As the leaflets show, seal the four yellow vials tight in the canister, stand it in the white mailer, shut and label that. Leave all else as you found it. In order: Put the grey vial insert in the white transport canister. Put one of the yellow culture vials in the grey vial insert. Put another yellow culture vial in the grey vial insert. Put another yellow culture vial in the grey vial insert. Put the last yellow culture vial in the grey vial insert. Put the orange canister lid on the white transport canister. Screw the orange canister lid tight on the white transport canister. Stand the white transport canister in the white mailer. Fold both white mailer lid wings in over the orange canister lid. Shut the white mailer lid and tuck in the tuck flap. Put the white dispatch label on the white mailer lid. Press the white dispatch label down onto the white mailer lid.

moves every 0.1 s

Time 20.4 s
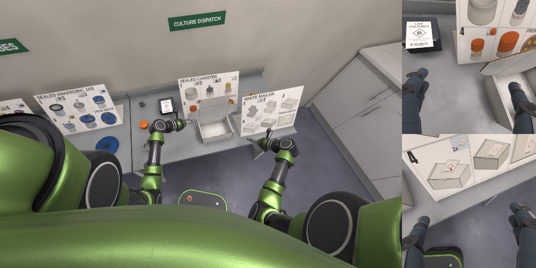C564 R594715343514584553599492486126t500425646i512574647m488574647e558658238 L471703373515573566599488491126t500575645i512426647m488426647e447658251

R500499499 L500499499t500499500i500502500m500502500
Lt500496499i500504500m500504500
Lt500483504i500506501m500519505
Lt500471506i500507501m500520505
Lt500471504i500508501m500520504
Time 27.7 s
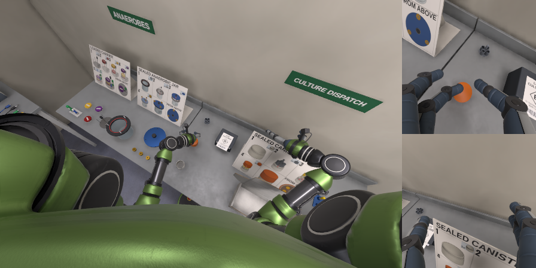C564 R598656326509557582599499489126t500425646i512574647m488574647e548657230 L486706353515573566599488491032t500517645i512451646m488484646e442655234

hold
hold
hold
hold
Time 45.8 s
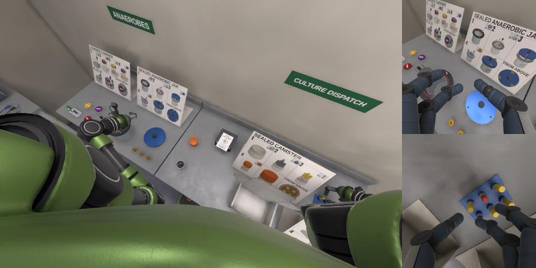C564 R676723261500600500547500412034t500482646i512550646m488517647e601646239 L403663359484562577599510512033t500517645i512451646m488484647e448658254

R503518498
R502521498
R502519499
R500517499
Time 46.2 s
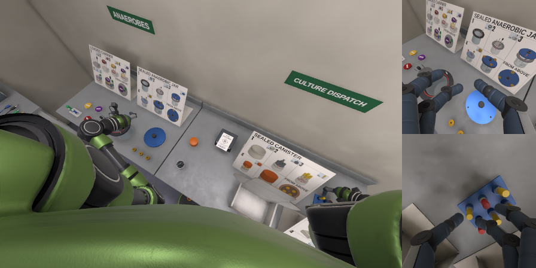C564 R677728261500600500548500412034t500482646i512550646m488517647e604644239 L402663359484562577599510512033t500517645i512451646m488484647e447658255

R499511499
R499505499501500499500
hold
hold
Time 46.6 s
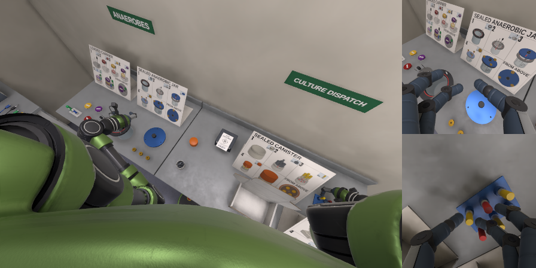C564 R677732261500600500547500412034t500482646i512550646m488517647e605643239 L402663359484562577599510512033t500517645i512451646m488484647e447658254

hold
Rt500503500m500498500
Rt500506499m500495498
Rm500495498
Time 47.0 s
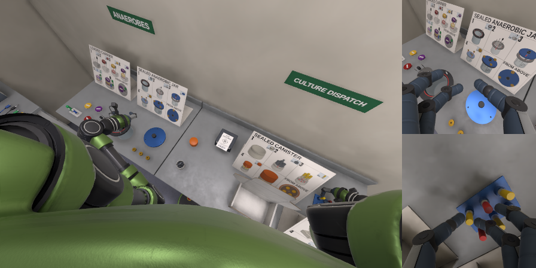C564 R677732261500600501547500412029t500486645i512550646m488514646e605643239 L402663359484562577599510512033t500517645i512451646m488484647e447658254

Rt500506498m500495498
Rt500506498m500495498
Rt500506498m500495498
Rt500507497
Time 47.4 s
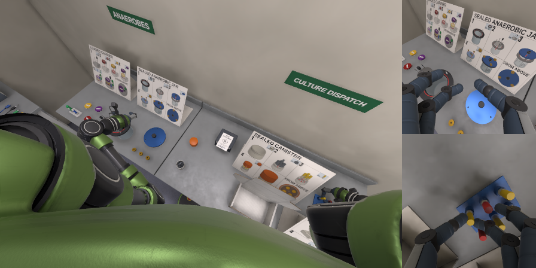C564 R677732261500600501547500412025t500490644i512550646m488513645e605643239 L402663359484562577599510512033t500517645i512451646m488484647e447658254

hold
Rm500494498
hold
hold
R499490499
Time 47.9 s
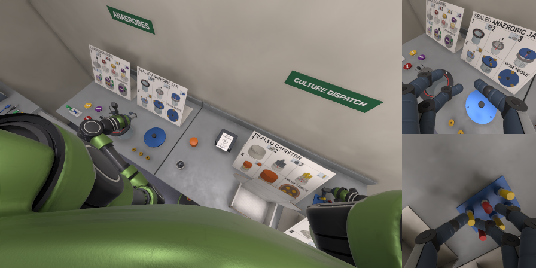C564 R677732261500600501547500412024t500491644i512550646m488514646e605643239 L402663359484562577599510512033t500517645i512451646m488484647e447658254

R499481499
R499470499
R499465499
R499467499
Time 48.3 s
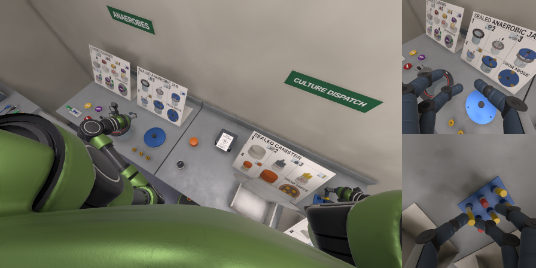C564 R677726261501600501548500412024t500491643i512550646m488514646e602645238 L402663359484562577599510512033t500517645i512451646m488484647e447658254

R499473499
R499482499
hold
hold
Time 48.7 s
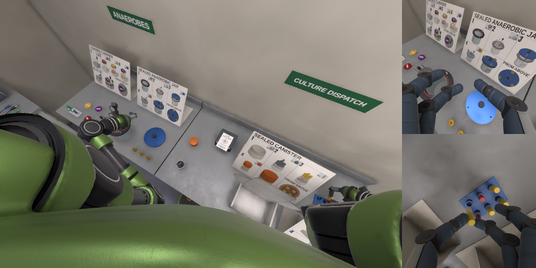C564 R677718261501600501547500412024t500491643i512550646m488514646e601646238 L403663359484562577599510512033t500517645i512451646m488484647e448658254

hold
hold
R487498501
R476495501501502500500
R467487493505506500500
